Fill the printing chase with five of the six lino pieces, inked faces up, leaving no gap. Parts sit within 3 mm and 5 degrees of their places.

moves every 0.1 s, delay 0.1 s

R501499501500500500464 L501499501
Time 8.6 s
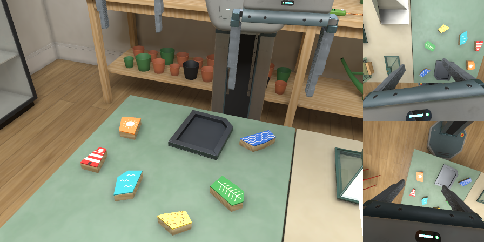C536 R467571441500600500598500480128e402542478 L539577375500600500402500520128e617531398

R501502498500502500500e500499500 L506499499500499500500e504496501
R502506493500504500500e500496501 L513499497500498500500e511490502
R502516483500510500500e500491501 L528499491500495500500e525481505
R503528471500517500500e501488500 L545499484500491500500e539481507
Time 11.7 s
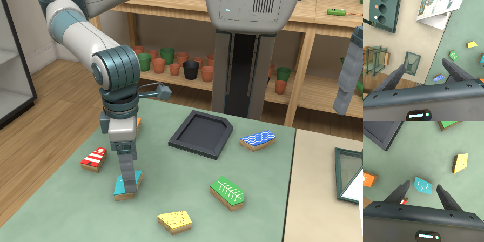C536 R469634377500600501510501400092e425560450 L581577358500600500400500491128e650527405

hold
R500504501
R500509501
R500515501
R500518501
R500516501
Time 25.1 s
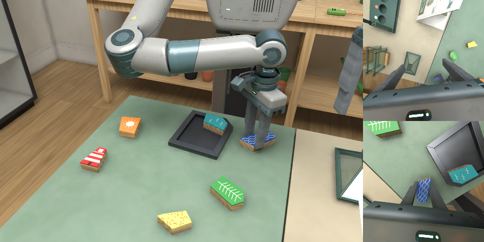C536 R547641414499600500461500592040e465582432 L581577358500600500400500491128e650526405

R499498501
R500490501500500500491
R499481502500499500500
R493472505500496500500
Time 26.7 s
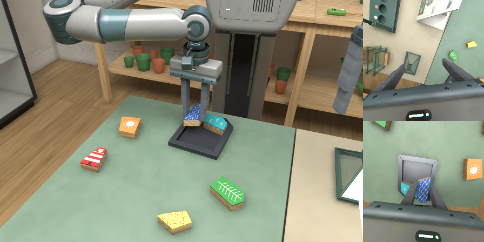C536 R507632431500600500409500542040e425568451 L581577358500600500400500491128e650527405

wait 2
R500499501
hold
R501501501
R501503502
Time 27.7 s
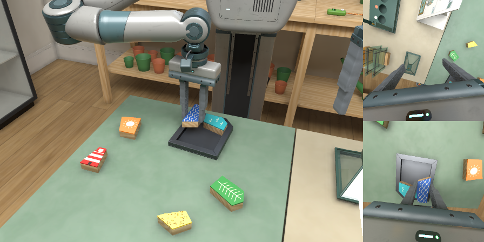C536 R506634432499600500409499542040e424569452 L581577358500600500400500491128e650526405

R503505500
R502505500
R501505500
R500505501
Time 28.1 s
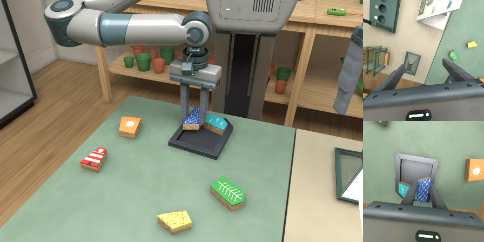C536 R507636432499600500409499542040e425570452 L581577358500600500400500491128e650526405

R500506502
R499506503
R499506504
R499505504
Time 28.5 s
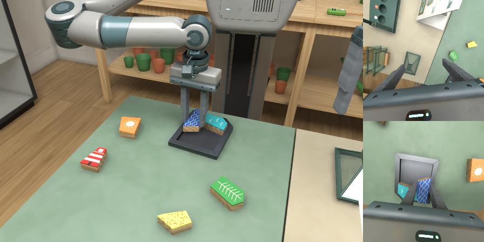C536 R507638432499600500409499542040e425571452 L581577358500600500400500491128e650526405

R499504504
R499504503
R499503503500500500500
hold
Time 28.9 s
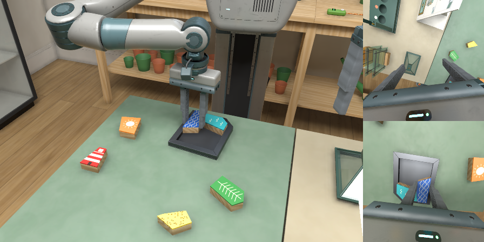C536 R506640432500600500409500542040e424573453 L581577358500600500400500491128e650526405

hold
hold
R500499501500500500500
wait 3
R500499501500500500514
R500499501500500500510
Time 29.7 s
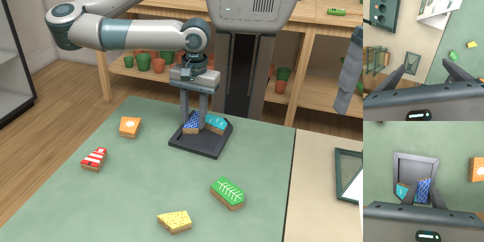C536 R506640432500600500409500542040e424573454 L581577358500600500400500491128e650526405

hold
hold
R500497501
R499491502
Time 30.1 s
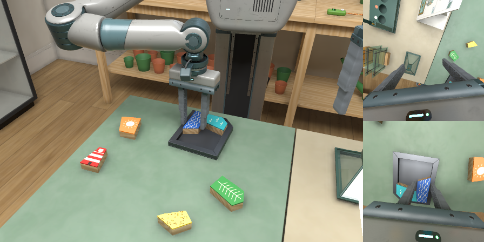C536 R506640432500600500409500542050e424573454 L581577358500600500400500491128e650526405

R499484500500500501500
R499478494500502501500
R498475482500505500509
R496478464500511500500
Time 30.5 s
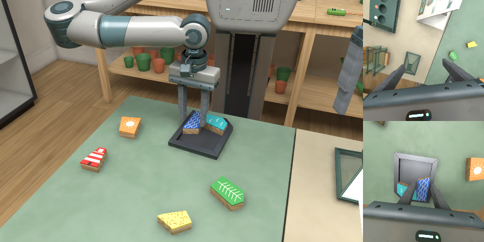C536 R506637432500600500410500543050e424571453 L581577358500600500400500491128e650526405

R494482446500516500500
R493489431500521500500
R492494421500524500500e520493481
R491497417499525500500e523492479
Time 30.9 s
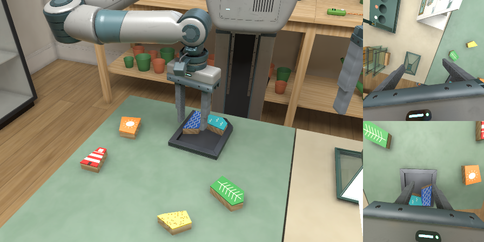C536 R505631418500600500416499555059e426567450 L581577358500600500400500491128e650526405

R490498415499526500500
R490498415499526500500
R490499414499526500500
R491500414498526500500
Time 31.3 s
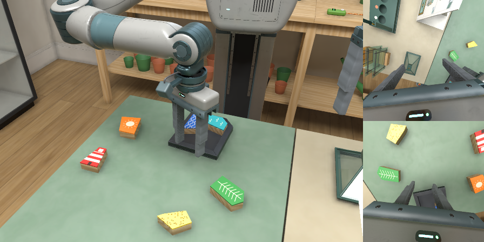C536 R502630393500600501434499575059e434565443 L581577358500600500400501491128e650526405

R491503415498525501500
R491505420498524501500
R492507428498522501500
R493508444498517501500
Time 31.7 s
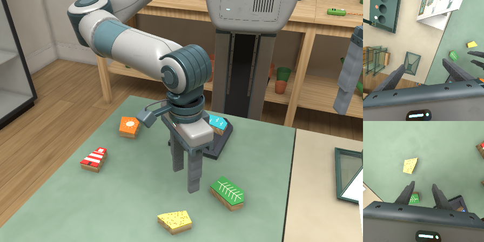C536 R499631366500600502456498590059e448563434 L581577358500600500400501491128e650526405

R495507461498512501500
R496505478
hold
hold
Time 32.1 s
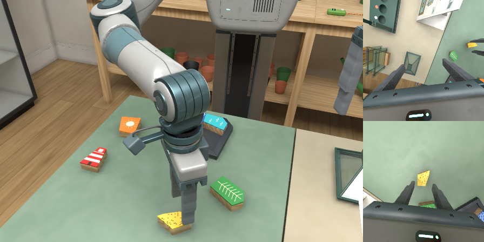C536 R498633351500600501471499596059e461563428 L581577358500600500400500491128e650526405

hold
hold
R499504501499501500500
R498509501
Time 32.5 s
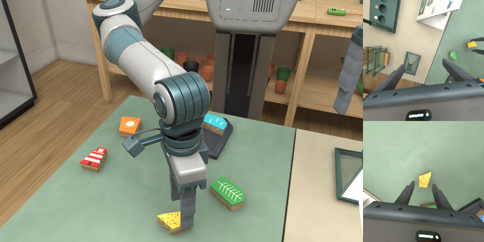C536 R498634350499600500472500596059e462563428 L581577358500600500400500491128e650526405

R498515502500502500500
R498518501
R498516502
R499513502
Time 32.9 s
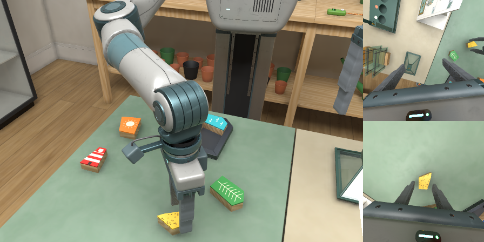C536 R497638350499600500473500596059e462565428 L581577358500600500400500491128e650526405

hold
R500503501499500500475
R500500501
hold
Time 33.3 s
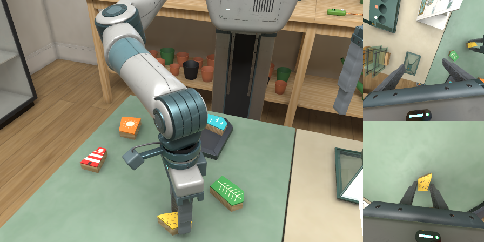C536 R497641350499600500473500596036e463566429 L581577358500600500400500491128e650526405

hold
R499498501
R499490501
R499481502500499500500
R500471505500495500500
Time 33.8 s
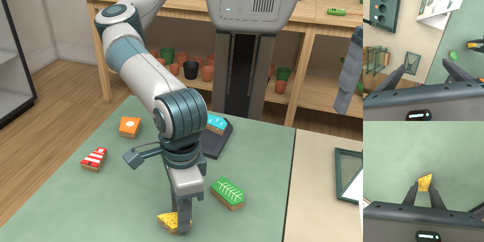C536 R497641350499600500473500596036e462566429 L581577358500600500400500491128e650526405

R501468509500488500500
R501470516500476500500
R501476523500464500500
R501484530500453500500
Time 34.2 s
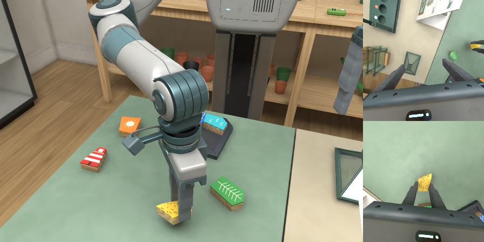C536 R497632352499600500464500593036e459562429 L581577358500600500400500491128e650526405

R501491535501446500500
R501496537501443500500
R502498538501441500500
R502499539501440500500
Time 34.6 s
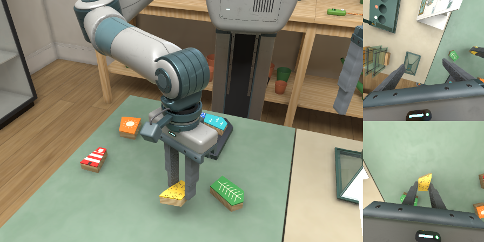C536 R497629361499600499422500562036e450560433 L581577358500600500400500491128e650526405

R502499539501440500500
R502499539501440500500
R502499538501440500500
R502499538501440500500
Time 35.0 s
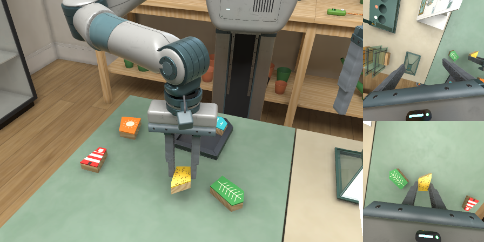C536 R498629373499600499400499504036e442560437 L581577358500600500400500491128e650526405

R501499538501440500500
R502499538501440500500
R501499538501440500500
R502499538501440500500
